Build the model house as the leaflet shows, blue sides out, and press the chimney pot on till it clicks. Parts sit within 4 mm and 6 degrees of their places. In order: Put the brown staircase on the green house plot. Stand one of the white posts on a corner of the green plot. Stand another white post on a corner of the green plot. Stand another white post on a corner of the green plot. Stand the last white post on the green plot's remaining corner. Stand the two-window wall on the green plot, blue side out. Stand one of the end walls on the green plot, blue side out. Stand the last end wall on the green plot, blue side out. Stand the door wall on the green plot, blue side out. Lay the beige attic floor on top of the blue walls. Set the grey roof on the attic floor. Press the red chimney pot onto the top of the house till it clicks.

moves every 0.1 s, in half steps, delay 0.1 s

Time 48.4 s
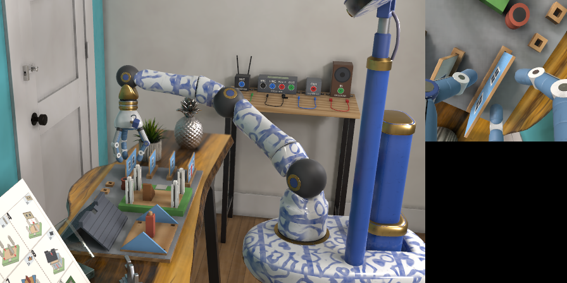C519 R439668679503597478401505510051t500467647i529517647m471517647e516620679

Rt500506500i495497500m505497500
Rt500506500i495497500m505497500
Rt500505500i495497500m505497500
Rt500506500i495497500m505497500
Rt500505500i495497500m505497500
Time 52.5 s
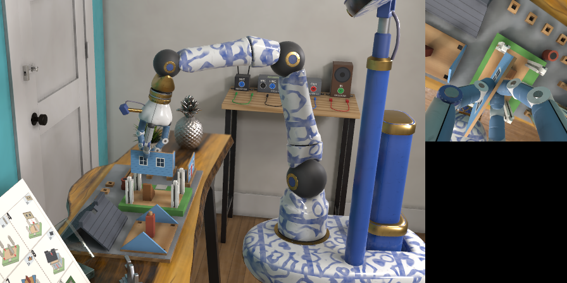C519 R462641621480598498512504599001t500490647i506505646m494505646e554577641

R498506499494496500500
R500508500
R500508500496498499500
R500510500
R500512500
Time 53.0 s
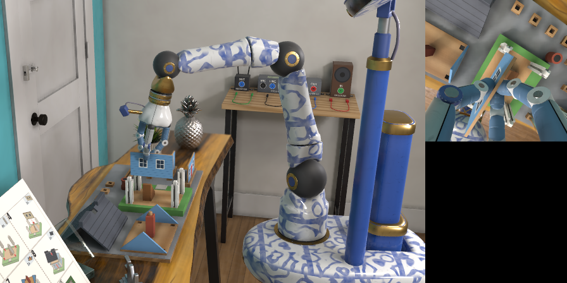C519 R462642621481598494510508599001t500490647i506505646m494505646e553577642

R500512500
R500512500
R500512500
R500514500
R500524500e500500496
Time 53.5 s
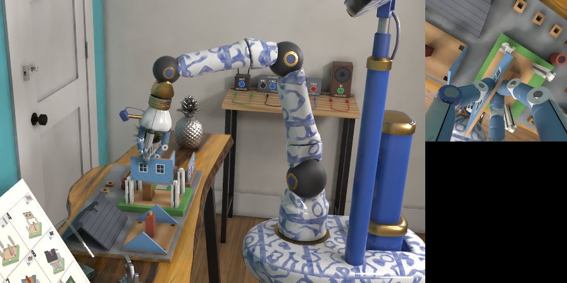C519 R462646621481598494510508599001t500490647i506505646m494505646e553578643

R500534500
R500540500
R500544500
R500544500
R500540500
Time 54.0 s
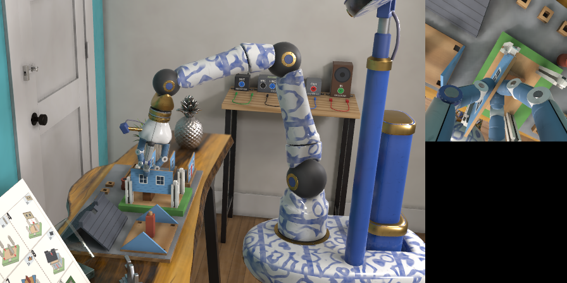C519 R462655621481598494510508599001t500490647i506505646m494505646e551578644

R500532500
R500522500
R500512500
hold
hold
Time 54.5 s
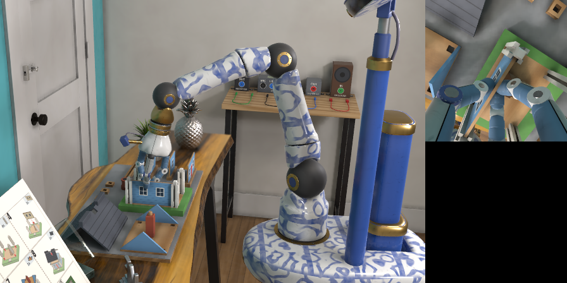C519 R461663621481598494510508599001t500490647i506505645m494505646e549579646

R500498500t500509495i491494494m509494494
R500496500t500503498i497498498m503498498
R500496500t500499500i501500500m499500500
R500494500t500499500i501500500m499500500
R500484500t500498500i502501500m498501500
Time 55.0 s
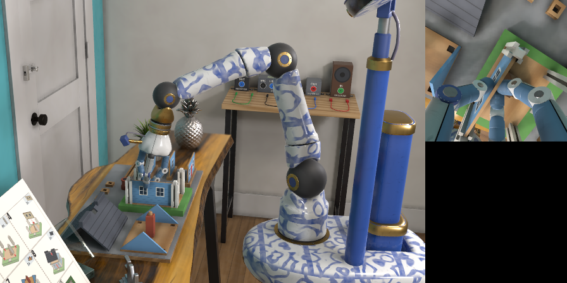C519 R462663621481598494510508599004t500488647i507506646m493506647e549579646

R499470502t500498500
R500448511503502499500t500495500i505502500m494503500
R498434523507506498500t500493499i508504500m491504500
R495444552513512494500
R492464583519520490500i506502500
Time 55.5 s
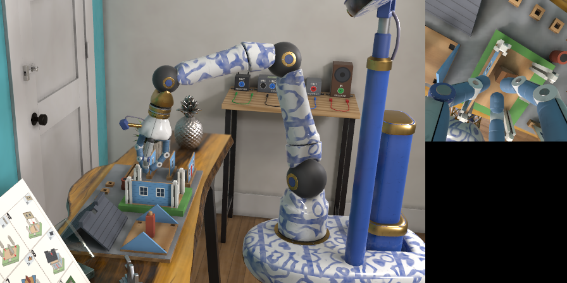C519 R461650625481598498513504599017t500482647i513509646m487509646e552578644

R490482599523524490500t500499500i503501501e475510510
R490492599527526491500i502500501
R489500596531528492500
R490506601535530492500e460520526
R490510601536528494500e459524534
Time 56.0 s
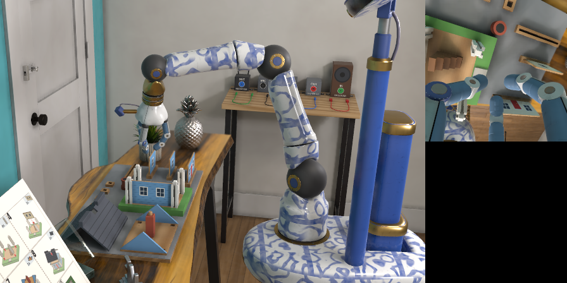C519 R459647652493597524535480591024t500480647i517510647m483510647e545581647

R490514601536528496500e461528536
R490522599533526498500e462530537
R490532595532522499500e465528532
R492548584528518500500e468530533
R492562566523514502500e469534535
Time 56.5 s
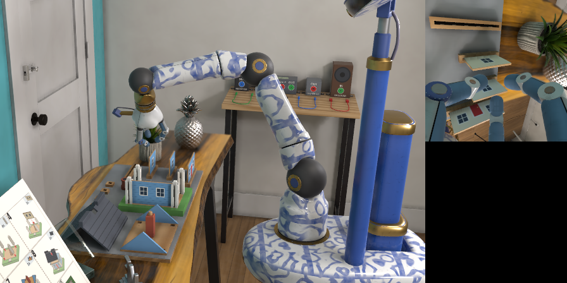C519 R457653680506585552554453570024t500480647i517510647m483510647e535588657

R494568538515508501500
R498566512
R500550500502500501500
R503530499
R500514500
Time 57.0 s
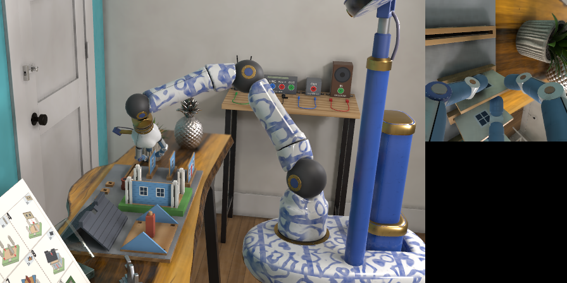C519 R456668687508580559558447563024t500480647i517510647m483510647e529595664

hold
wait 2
Rt500503500i497498500m502498500
Rt500505500i495497500m504497500
R503498499t500505500
Rt500505500i495497500m504497500
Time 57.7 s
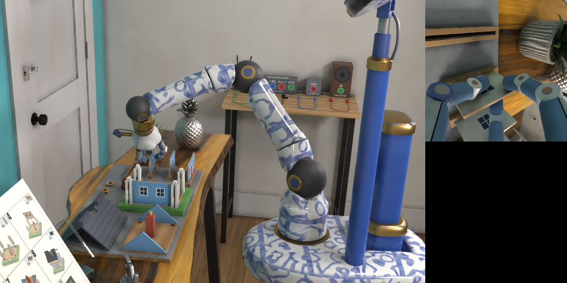C519 R456669687508580559558448563018t500483647i514508647m485509647e528596664

Rt500505500i495497500m505497500
Rt500505500i495497500
Rt500505500i495497500m505497500
R500500500t500505500i494497500m501500500
Rt500506500i499500499
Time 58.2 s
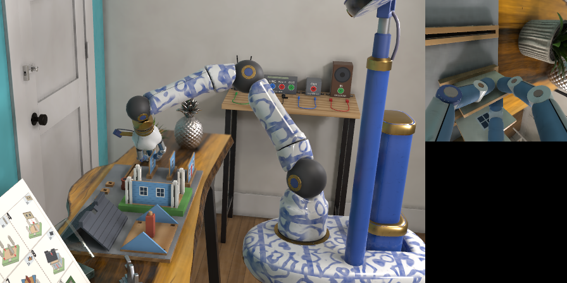C519 R457669687508580559558448563006t500490647i509504648m489506648e529596664

Ri498499498m503498498
Rt500504497i493496495m509494495
Rt500507495i487493493m514491492
R500498500t500510493i484491491m517489490
R500486500
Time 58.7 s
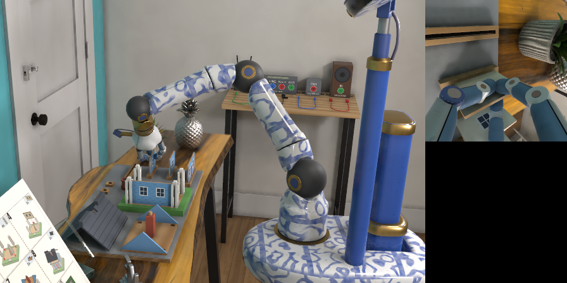C519 R457669687508580559558448563002t500492647i506503646m490506647e529596664

R501468498500496500500i486493491
R501446492500474500500
R502432484500450500500
R502434473500434500500
R501444464500426500500
